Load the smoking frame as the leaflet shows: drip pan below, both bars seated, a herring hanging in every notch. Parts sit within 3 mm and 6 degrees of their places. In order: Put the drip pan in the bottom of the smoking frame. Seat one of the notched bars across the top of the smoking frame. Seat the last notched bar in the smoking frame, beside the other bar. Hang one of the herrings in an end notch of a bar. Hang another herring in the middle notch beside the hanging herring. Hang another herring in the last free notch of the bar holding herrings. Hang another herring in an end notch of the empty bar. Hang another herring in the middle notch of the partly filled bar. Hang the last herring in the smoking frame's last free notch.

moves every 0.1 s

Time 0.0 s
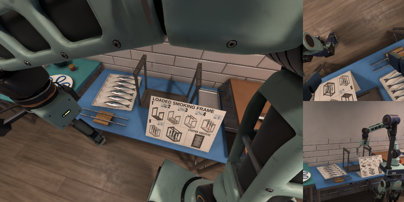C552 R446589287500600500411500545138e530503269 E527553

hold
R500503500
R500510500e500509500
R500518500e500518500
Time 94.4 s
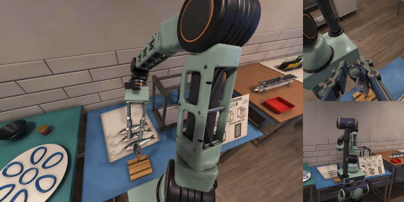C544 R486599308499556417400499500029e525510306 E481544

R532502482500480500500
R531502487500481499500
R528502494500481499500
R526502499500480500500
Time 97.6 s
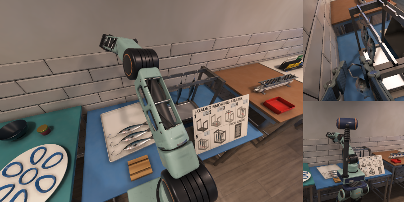C544 R502589425580555523528499404029e491542336 E481544

R551493494501495501500
R546494483500497501500
R535496483e526474481
R524498487499500500500
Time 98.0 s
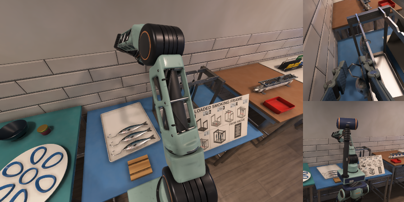C544 R520586420579556527533500406029e505526327 E481544

R512500494
R503500498
hold
hold
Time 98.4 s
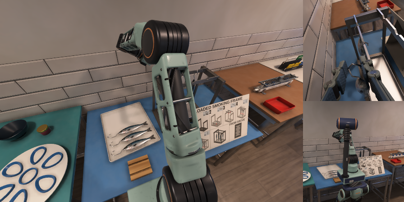C544 R522586419579556527533499405029e507524325 E481544

R504504491
R507509483
R508511481
R506513483500501501500
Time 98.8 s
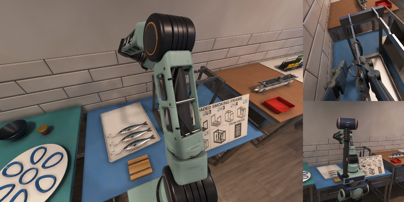C544 R525590412579555527533500406029e508521321 E481544

R504515488
R502516494
R500517498
R499516500
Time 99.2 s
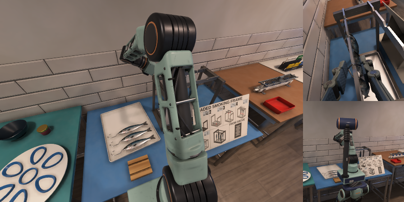C544 R526598410579556527532500405029e509520321 E481544

R499509500
R500503500500500500514
R500500500
hold
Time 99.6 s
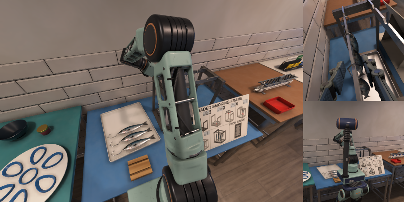C544 R526599410579556527532500405043e508521322 E481544

hold
hold
hold
R493490497
R484480494
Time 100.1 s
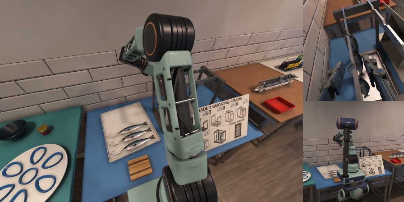C544 R524596409579556527532500405043e508521321 E481544

R476473491501502501500
R475472490502504501500
R475478488504509503500
R476488486506514504500
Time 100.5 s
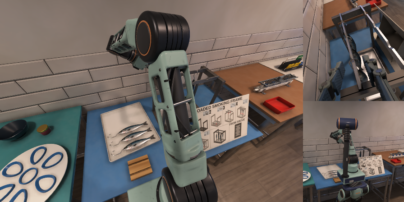C544 R513586404579558522522506403043e505519319 E481544

R475495485508517505500
R475499484508517505500
R477504484508516505500
R478509484508516506500
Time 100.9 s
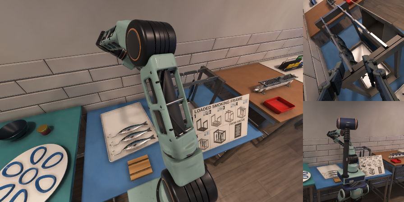C544 R502586397578562509497519402043e499523321 E481544

R479513484508516506500
R480515485508516506500
R481519485508517506500e495508508
R483520486508517505500
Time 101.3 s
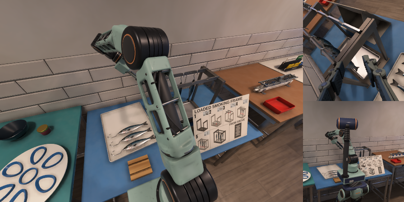C544 R493594390573568499471530409043e495526323 E481544

R483521486508516506500
R483520486507516506500
R483520487507517505500
R483520488507517505500
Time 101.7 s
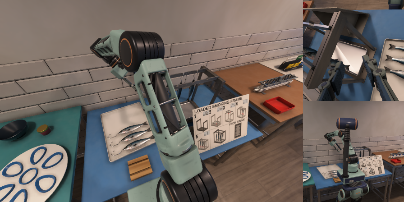C544 R486603384566574489447537424043e493529325 E481544

R482520488507517505500
R482519488507517505500
R482519488506517505500
R482519488506517505500
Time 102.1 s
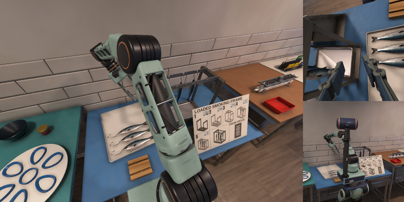C544 R478611379557580481427539444043e491531326 E481544

R482519489507517505500
R482519489507517505500
R482519488507517505500
R482519488507516505500
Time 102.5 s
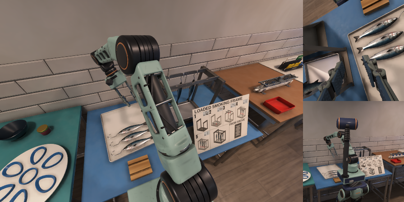C544 R470620374546586477413538470043e490531326 E481544

R482519488507517505500
R482519488506517505500
R482519489506517505500
R481519489507517505500
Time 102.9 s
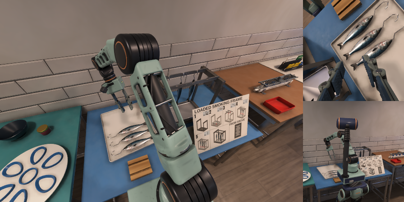C544 R462628369534591476406534497043e490530324 E481544

R482519489507517505500
R482519488507517505500
R482519488507517505500
R481519489507517505500
